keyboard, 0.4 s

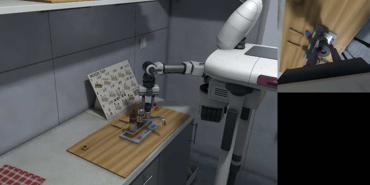R 69 659 1377, 0 100 0, 99 0 11, 39. Base. Camera 801, 1 39 92, 100 -3 0

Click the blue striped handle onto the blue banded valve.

> f14 x10
